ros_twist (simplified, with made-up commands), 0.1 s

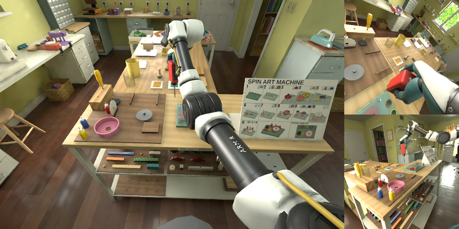R 703 -315 271, 0 0 -100, 100 8 0, 36, tips 14 21 124, 23 71 125, 6 72 125, -11 43 56, -22 42 51. Base. Head -23 42. Camera 75 -40 617, 67 -28 -69, -39 -92 0

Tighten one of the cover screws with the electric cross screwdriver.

twist: {linear: {x: -0.001, y: 0.008, z: 0.002}, angular: {x: 0.00, y: 0.00, z: 0.00}}
gripper: {position: 0.021}
thumb: {thumb_x: 0.000, thumb_y: 0.000, thumb_z: 0.000}
index: {index_x: 0.000, index_y: 0.000, index_z: 0.000}
middle: {middle_x: 0.000, middle_y: 0.000, middle_z: 0.000}
ring: {ring_x: 0.000, ring_y: 0.000, ring_z: 0.000}
little: {little_x: 0.000, little_y: 0.000, little_z: 0.000}
cmd_vel: {linear: {x: -0.067, y: -0.059}, angular: {z: -0.07}}
head: {pan: 0.00, tilt: 0.00}
